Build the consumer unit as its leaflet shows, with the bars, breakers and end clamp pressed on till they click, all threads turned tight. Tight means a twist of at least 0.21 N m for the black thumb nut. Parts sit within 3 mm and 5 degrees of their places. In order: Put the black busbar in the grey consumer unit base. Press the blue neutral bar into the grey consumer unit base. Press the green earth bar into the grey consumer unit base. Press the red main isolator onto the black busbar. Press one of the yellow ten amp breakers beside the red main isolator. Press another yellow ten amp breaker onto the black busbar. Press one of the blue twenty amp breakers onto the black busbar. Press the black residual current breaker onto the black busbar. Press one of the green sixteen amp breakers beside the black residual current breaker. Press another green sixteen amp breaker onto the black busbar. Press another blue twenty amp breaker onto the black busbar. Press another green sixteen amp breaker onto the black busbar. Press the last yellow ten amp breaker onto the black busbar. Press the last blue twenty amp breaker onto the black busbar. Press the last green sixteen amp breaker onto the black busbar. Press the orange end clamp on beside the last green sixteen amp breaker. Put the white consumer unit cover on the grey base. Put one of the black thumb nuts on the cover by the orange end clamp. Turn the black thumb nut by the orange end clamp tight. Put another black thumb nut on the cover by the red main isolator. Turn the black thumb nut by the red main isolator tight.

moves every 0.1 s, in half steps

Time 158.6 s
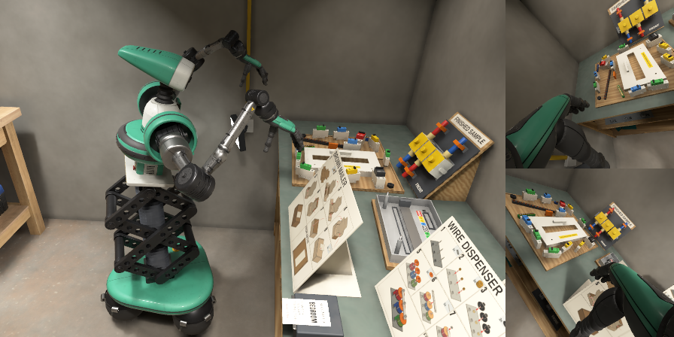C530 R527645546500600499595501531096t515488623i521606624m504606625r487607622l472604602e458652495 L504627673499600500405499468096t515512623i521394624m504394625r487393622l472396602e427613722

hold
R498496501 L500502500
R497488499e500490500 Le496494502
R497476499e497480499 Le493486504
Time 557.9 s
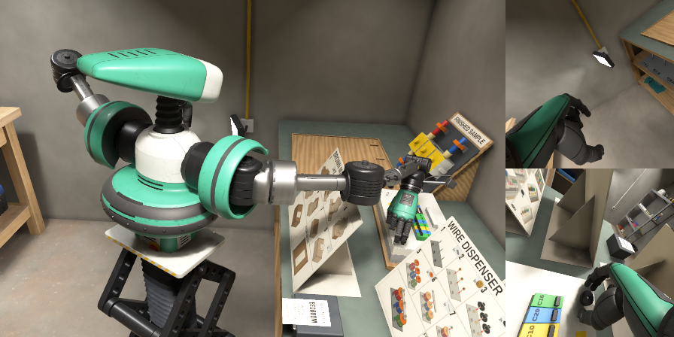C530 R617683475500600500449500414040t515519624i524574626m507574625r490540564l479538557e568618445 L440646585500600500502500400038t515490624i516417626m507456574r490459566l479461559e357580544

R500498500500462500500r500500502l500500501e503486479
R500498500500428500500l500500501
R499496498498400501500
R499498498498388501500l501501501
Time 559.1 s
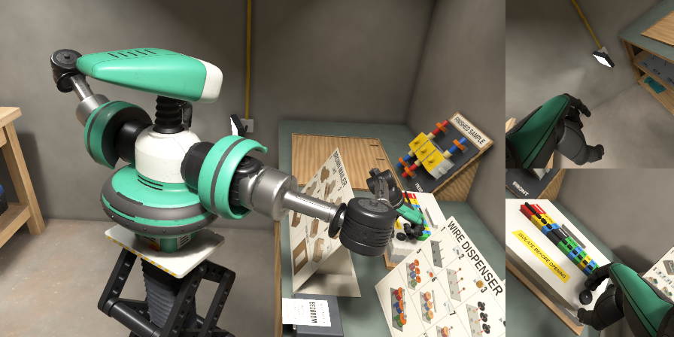C530 R617682476500600499599500512040t515519624i524574626m507574625r490540566l479539559e558615399 L440647585500600500502500400038t515490624i516417626m507456574r490459566l479461559e357580544

R499502498500392500500e459512442 Le501504502
R501500497503400501500
R502502499503410501500
R503502496502416499500
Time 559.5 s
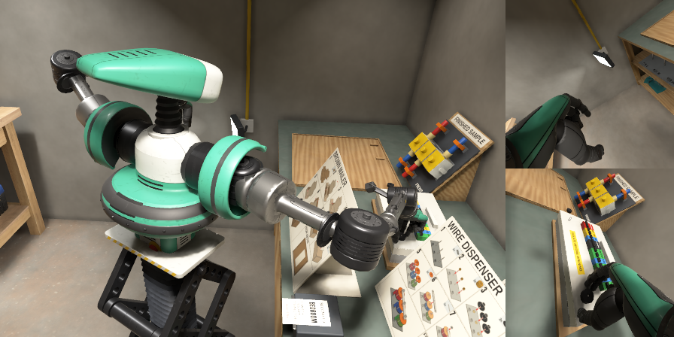C530 R616683476500600499569500573040t515519624i524574626m507574625r490540566l479539559e552617391 L440646585500600500502500400038t515490624i516417626m507456574r490459566l479461559e357581544

R504500498502424499500
R504500500500434500500
R503500501500458500500
hold
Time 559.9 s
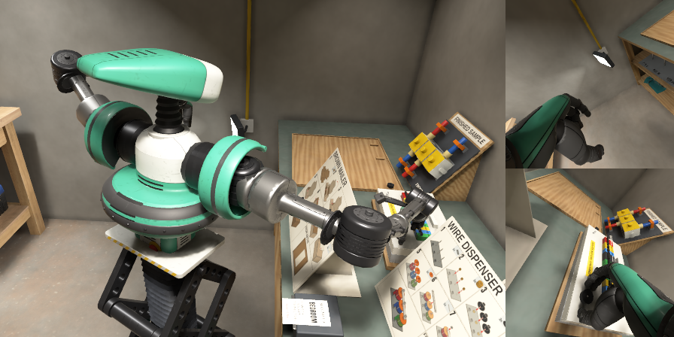C530 R616683476500600500536500593040t515519624i524574626m507574625r490540566l479539559e554617393 L440646585500600500502500400038t515490624i516417626m507456574r490459566l479461559e357581544

hold
hold
Rt500505500i500494500m500495500
R502502499t500511500i500488500m500489500
Rt500512500m500489500
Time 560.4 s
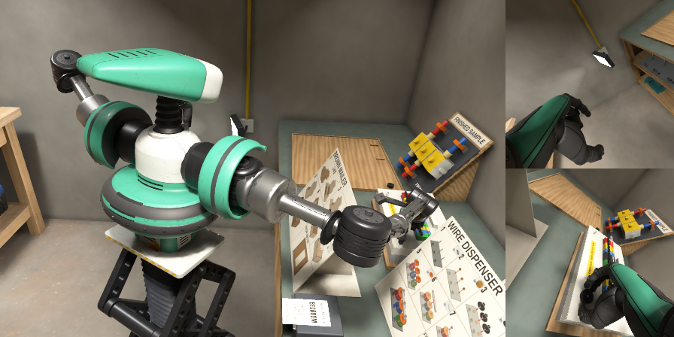C530 R616683475500600500536500593035t515521624i524571626m507572625r490540566l479539559e554617393 L440646585500600500502500400038t515490624i516417626m507456574r490459566l479461559e357581544

Rt501513497i499493498m500494498r500500499
Rt503527490i497487495m499488494r500500497l500500498
R499500498500502500500t505539480i496480491m499482490
R499498498500516500500t505541477i497477490m499479489r500500497l501500497
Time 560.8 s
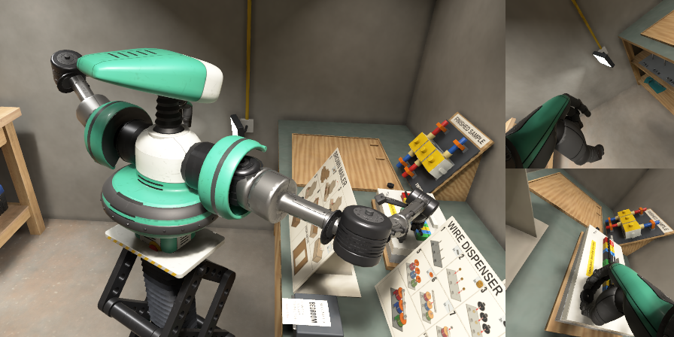C530 R617683476500600500536500593019t516531623i524565625m506565624r490540564l479539558e554617393 L440646585500600500502500400038t515490624i516417626m507456574r490459566l479461559e357581544

R500498500500536500500t505542475i497475489m499478489r500500497
R500498500500552500500l501501498e486502487
R498498501503560501500t505540477i495479491m497479489r500500497l500500498
R498498501503564501500t506536481i494482493m496480490l500500498
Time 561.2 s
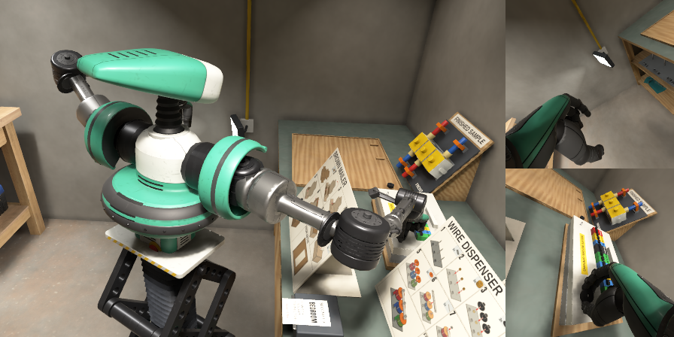C530 R617684475500600500559500580017t513532623i527563624m509566624r490540561l479540555e552617391 L440646585500600500502500400038t515490624i516417626m507456574r490459566l479461559e357581544

R500496500500566500500t508532484i494485494m496483492r500501497l500500498
R503498501500570500500t510528488i495486495m497483493r500501497l500501498
R503498501500574500500t509521492i497488496m499487495l500501498
R503498501501586502500t506520492i497489496m500490496r500501498
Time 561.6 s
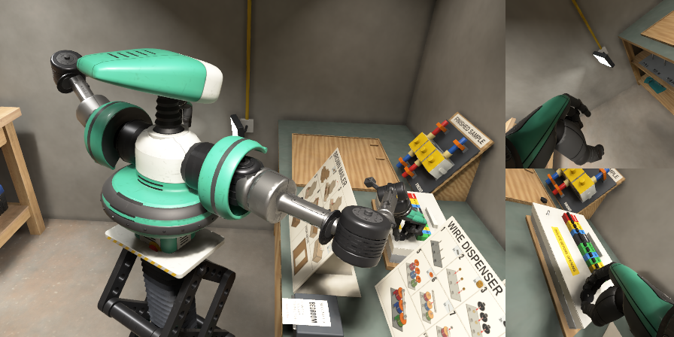C530 R617683475500600500592500538018t515532623i525564625m506565624r490541558l478540552e554616393 L440646585500600500502500400038t515490624i516417626m507456574r490459566l479461559e357581544

R503498501501598502500t505523491i497487496m500489496l500501499
R503498501500610500500t504527488i497485495m500488495r500501499
R503498501500616500500t505534483i497481493m500485493r500501499l500501499e549492592
R504498500500608500500t506536482m500484493
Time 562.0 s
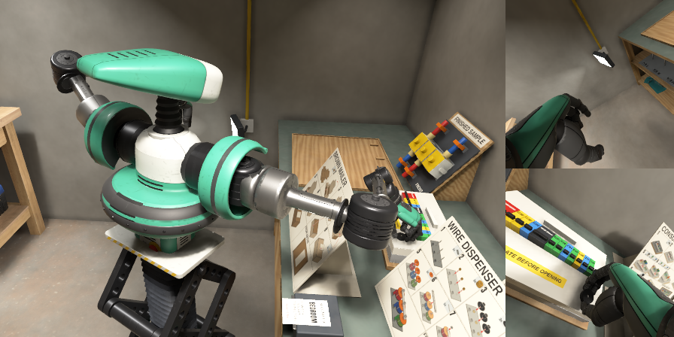C530 R617683476500600501594500467018t514531623i525563625m506564624r490542556l478541551e562616406 L440646585500600500502500400038t515490624i516417626m507456574r490459566l479461559e357581544

R504496498498592501500t508539481i495478492m499480492r499501499
R503496496498556501500i495480493
R501498497498524501500t512536483i496482493m499482492
Rt512532486i497485494m501485493
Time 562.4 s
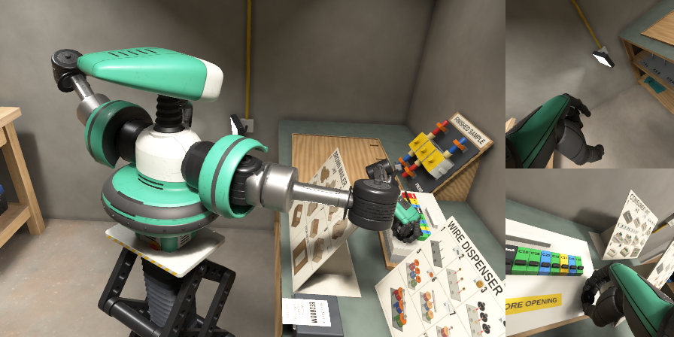C530 R617683476501600500572499431016t510531623i524561625m504563625r489543556l478542551e566615417 L440647586500600500502500400038t515490624i516417626m507456574r490459566l479461559e357580545

Rt512526491i497489496m501489496
R500498496501508502500t511519494i497492497m500492497
R500498496501548502500t511516496i498493498m500493498e511492544
R500498496501586502500t511515496i498494498m500494498
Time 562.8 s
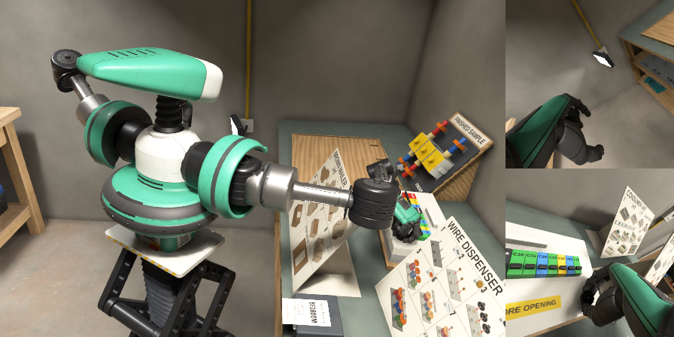C530 R617683476501600500564500423018t512529624i524562625m505563625r489543556l478542551e567614420 L440646585500600500502500400038t515490624i516417626m507456574r490459566l479461559e357580545

R501498497498572501500t511515496m500495498
R499500498t511516496
Rt511521493i499491497m500494497
R502500499503502501500t512525491i498489496m500492496
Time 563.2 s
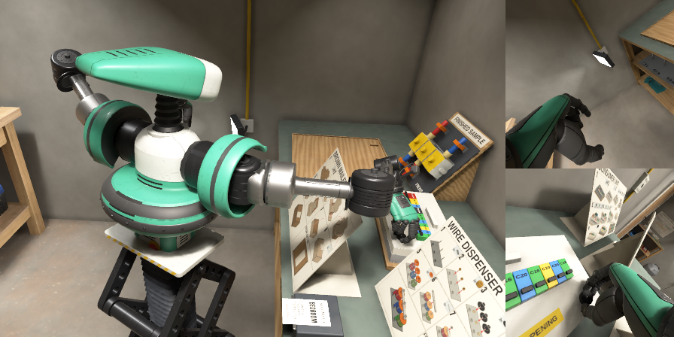C530 R617683475501600499537499407018t512529624i524563625m506562625r489543556l478542551e568614427 L440647585500600500502500400038t515490624i516417626m507456574r490459566l479461559e357580545

Rt512526491i498488496
Rt512527490i497487496m500491497
R504500498500508500500t512529489i498487495m500491496
R504500498501548502500t512527489
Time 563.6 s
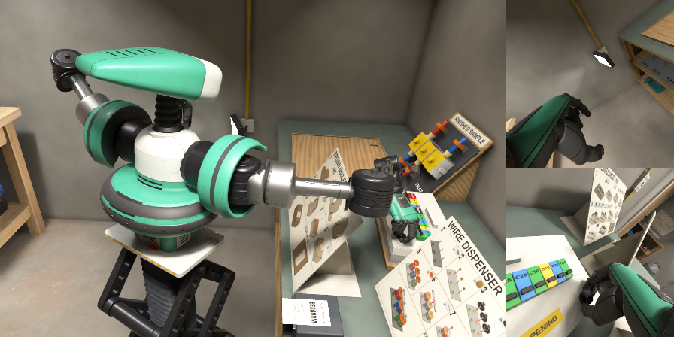C530 R617683475501600500536499407018t512530624i524563625m506562625r489543556l478542551e568614428 L440646585500600500502500400038t515490624i516417626m507456574r490459566l479461559e357580545

R504500498501584502500t513525491i498488496m500492497
R503500501501570502500t515524492i497490497m499493497
R502500499500534500500t516523492
Rt516520493i497491497
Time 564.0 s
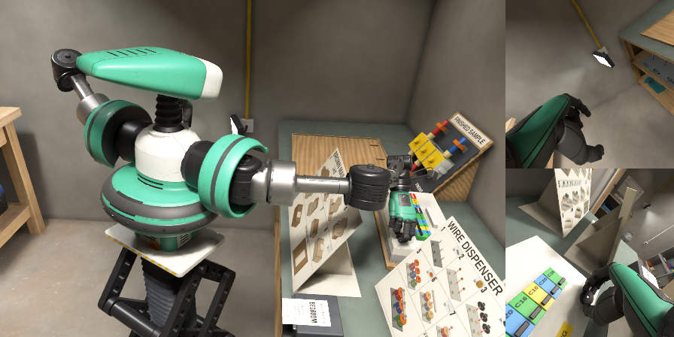C530 R617683476500600499495499400018t509530624i524562625m506564625r489543556l478542551e569616436 L440647586500600500502500400038t515490624i516417626m507456574r490459566l479461559e357580545

Rt516518494i498492497m500493497
R504500498503506501500t515517495
R504500498503528501500m500494498e500494518
R504500498502550499500t516521493i498491497m500492497
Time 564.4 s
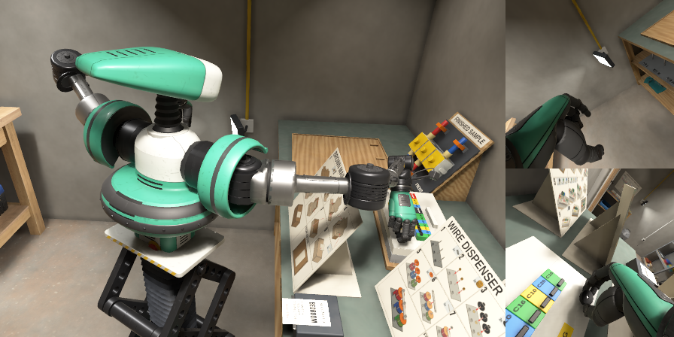C530 R617683475500600500488500401018t509530624i524562625m506563625r489543556l478542551e569616438 L440646585500600500502500400038t515490624i516417626m507456574r490459566l479461559e357580545

R504498498500542500500t517522493i497490497
Rt519522493i497489497
Rt519522492i497488496m499492497
Rt519521493
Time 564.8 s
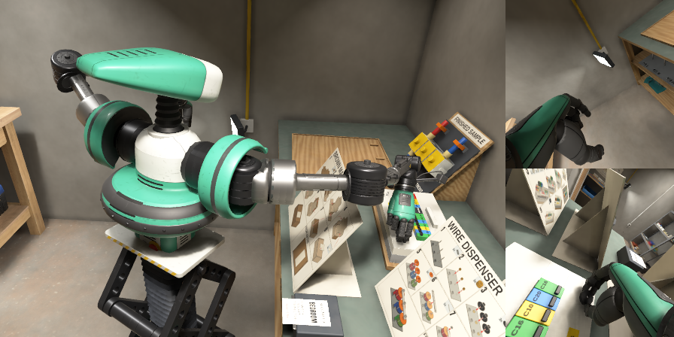C530 R617683476500600499471499404017t507531623i524562625m506563625r489543556l478542551e569616441 L440646585500600500502500400038t515490624i516417626m507456574r490459566l479461559e357581545

Rt518520494i497489496m499493497
Lt500502501i500497501m499500504
Lt500509501i503489501m498496522
Lt500517500i506483500m498472544
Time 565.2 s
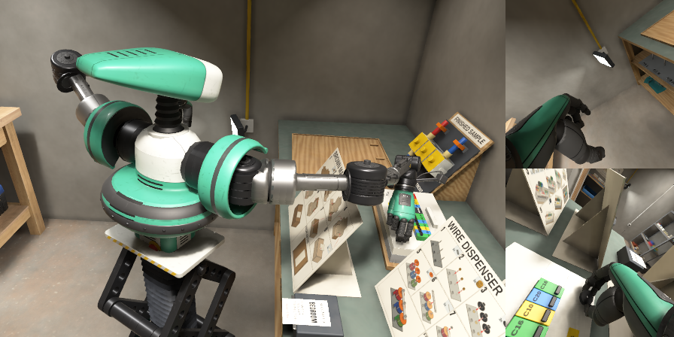C530 R617683476500600499471499404016t507531623i525562625m505562624r489543556l478542551e569616441 L440646585500600500502500400048t515495625i517409627m505456589r490459566l479461559e357581545

Lt500519498i504483498m500448544
Lt500514498i502488498m501447527
Li503494498m501462507
Lm501482500
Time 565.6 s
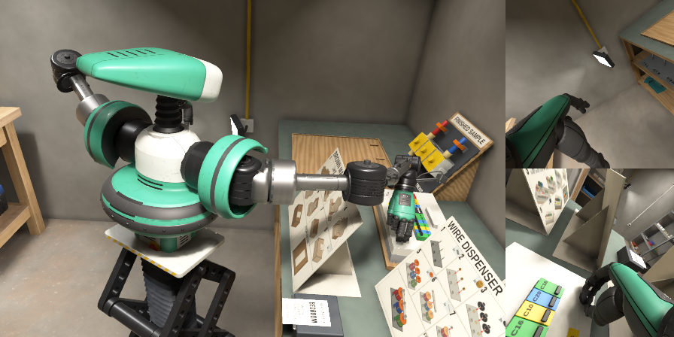C530 R617683476500600499471499404016t507531623i525562625m505562624r489543556l478542551e569616441 L440646585500600500502500400096t515512623i522396625m506398626r490459566l479461559e357581545

hold
Rt514515496i497492497m500496498 Lt500498501i501501500m500504500
Rt505505499i499497499m500499499 Lt500492501i501506500m500511500
Rt500499500i500501500m500501500 Lt500489501i501509499m500512500
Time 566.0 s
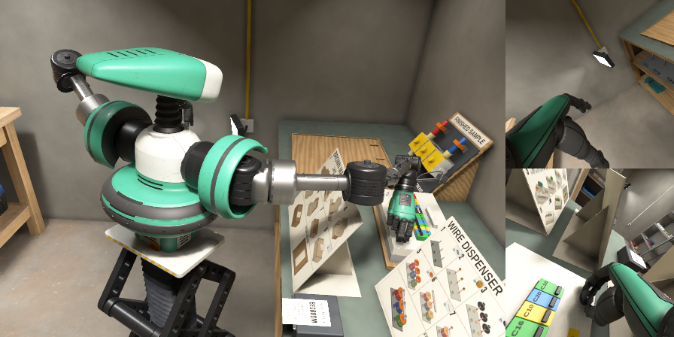C530 R617683476500600499471499404017t505530623i524562625m505563624r489543556l478542551e569616441 L440646585500600500502500400091t515509624i523403627m506402625r490459566l479461559e357581545

Rt501498500m500501500 Lt500486501i500507499m500512500
Rt502498500i500502500m500502500 Li500508499m500512500
R502500499t503498500i500503500m500502500 Lt500495499i500511500m500512500
Rt504495500i500506500m500506500r500499501l500499501 Lt500497498i500512500m500512500
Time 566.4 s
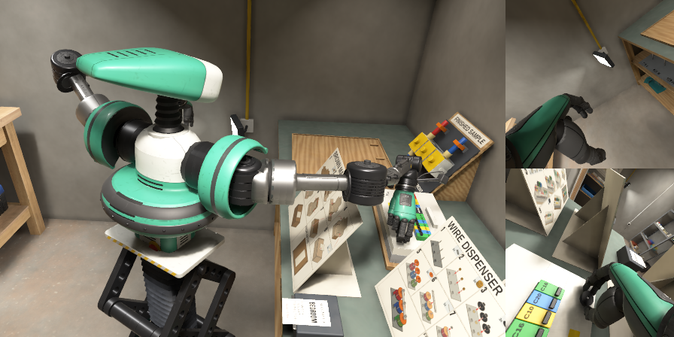C530 R617683475500600499470499405024t506527623i525565625m505565624r489543556l478542551e569616441 L440646585500600500502500400065t515496625i524415625m506417625r490459566l479461559e357581545

Rt508489501i500511500m501511501r500499502 Lt500492499i500511500m500505500
Rt508484501i499515500m501516501r500498506l500499504 Lt500489500i500505500m500505500
Rt506488501r500499505l501498505 Lt500489500i500504500m500503500
Rt502494500l501499506 Lt501488499i500507499m500509498r500500499l500499499
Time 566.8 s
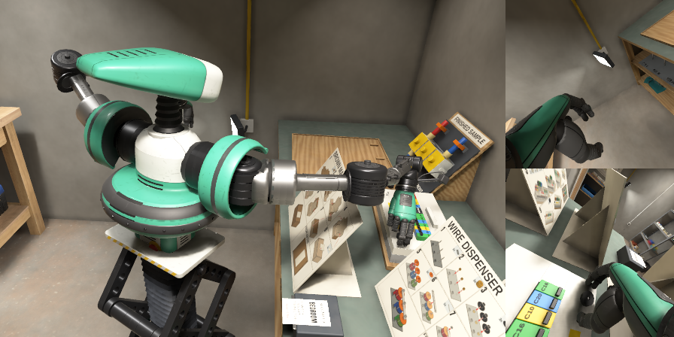C530 R617683475500600499470499405054t514512624i524580625m506581625r490541561l478539555e569616441 L440646585500600500502500400046t515484624i524423625m506423625r490459566l479461559e357581545

Rt501499500r501498503 Lt500501500i500501500m500502500r500500501l500499500
Ri500501500r501499503l501500503 Lt500498500i500501500m500501500
Lt499501501i500497501m500497501r500500501
Rr500500502 Lt500499500i500499500
Rl500500501
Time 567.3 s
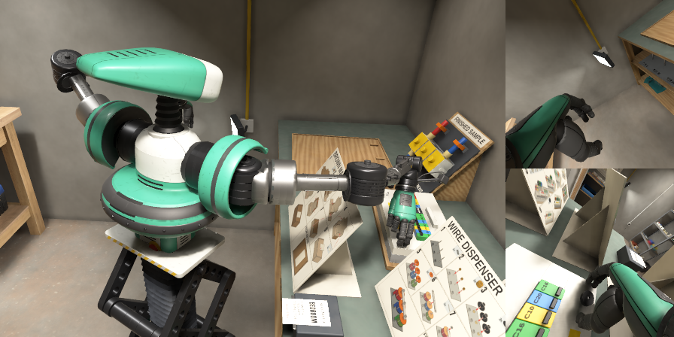C530 R617683475500600499470499405055t515512624i524581625m506582625r491539565l479539559e569616441 L440646585500600500502500400043t515482625i524425625m506425625r490460566l478461559e357581545

R498496501r499501501 L498500501
R498476501 L488500504
R496454502497494499500r500501501 L474498511500498500500
R496434502499480498500e503468479 L451498518500496500500
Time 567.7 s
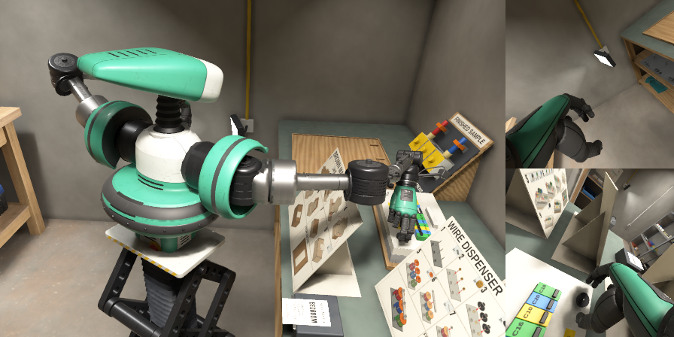C530 R617677476500600498473499404055t515512624i524581625m506582625r490540566l479539560e569615440 L437646587500600500502500400043t515482624i524425625m506424625r490460566l479461559e354583544

R496426502500466500500e502456472 L430498526500494500500
R497432499500462500500e499456471 L430500526500494500500e448604482
R498450501500464500500e498470474 L447500523e467542474
R500466500500466500500 L455498518501496502500e480470461
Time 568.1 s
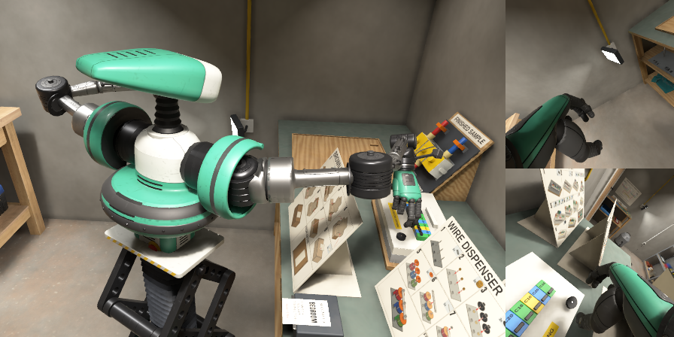C530 R616665476501600499498499400055t515512624i524581625m506582625r490540566l479539560e568607435 L424646592501600500506500400043t515482624i524425625m506424625r490460566l479461559e345600540

R503476496499466503500 L456500516
R504474498498468501500 L455498516501494502500
R498462501500456500500 L438498525500494500500
R491444505500438500500 L411498536500492500500
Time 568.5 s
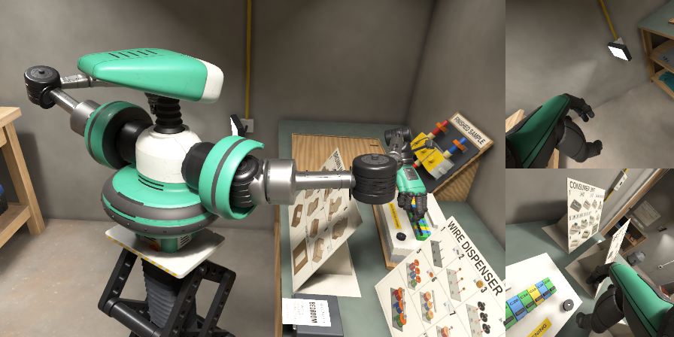C530 R617659476500600499527499404055t515512624i524581625m506582625r490540566l479539560e568606429 L413646597500600499510499400043t515482624i524425625m506424625r490460566l479461559e342590530

R481428507500424500500 L392496544500490500500
R469422514500420500500 L388496544502490499500
R455420521500418500500 L390498545503490501500
R443416529500418500500 L389498546501490502500
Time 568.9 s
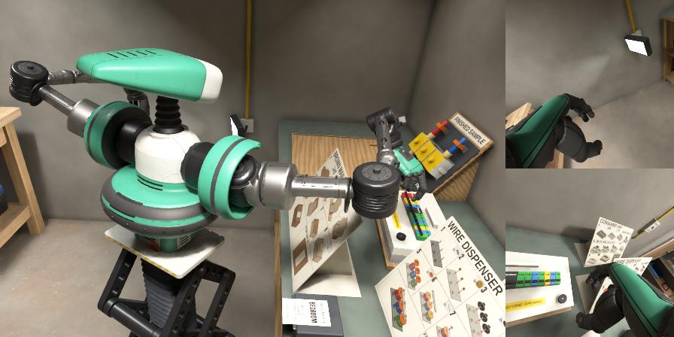C530 R610643479501600500575499433055t515512624i524581625m506582625r490541566l479539560e565605417 L390646606500600500517500401043t515482624i524425625m506424625r490460566l479461559e339583518

R431416535498418501500 L389498547500490500500
R420420541498420501500 L389498547500490500500
R410438544498424501500 L390498545501490502500
R404458549501432502500e494490492 L390498545501490502500
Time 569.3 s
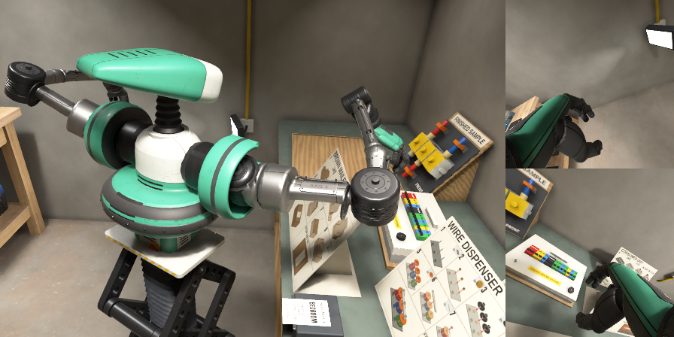C530 R595629486501600500597499476055t515512624i524582625m506582625r490540566l479539560e563606410 L371645614501600500522500403043t515482624i524425625m506424625r490460566l479460559e339583514

R400478555501440502500e498484501 L390498545501490502500
R398490559501446502500 L391498546501490502500
R399500561499448503500 L405498539501492502500
R402502559499452503500 L428500530500494500500
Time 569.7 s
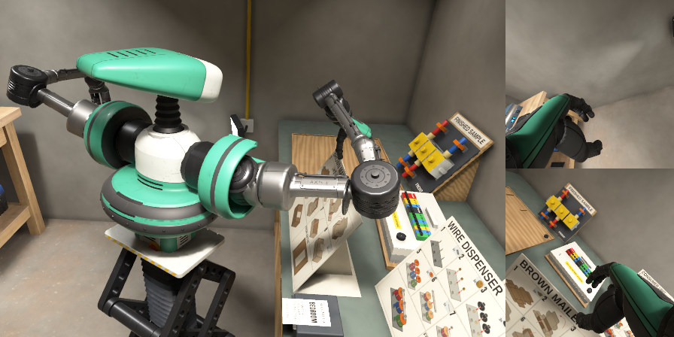C530 R573626499501600500598499521055t515512624i524582625m506582625r490540566l479539560e564602412 L347645624500600500529500404043t515482624i524424625m506424625r490460566l479460559e338586517

R419502548501460502500 L454500519502496499500
R440502533501472502500 L471498513503496501500
R467502519502484504500 L487498505
R487500509 L496498502
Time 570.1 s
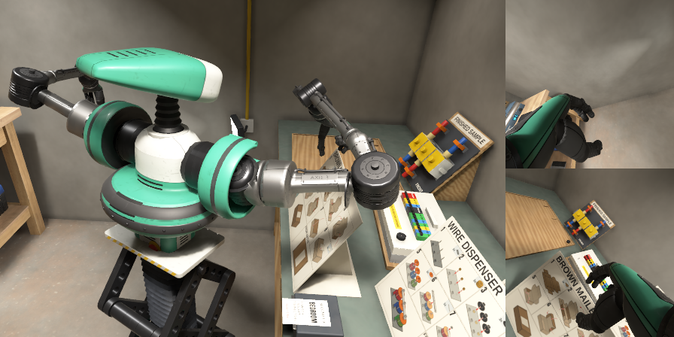C530 R562627505501600500593499538055t515512624i524582625m506582625r490540566l479539560e564600416 L342645626500600501531500405043t515482624i524425625m506424625r490460566l479460559e338587518

R499500503501498502500
hold
L500500500
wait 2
B500501497
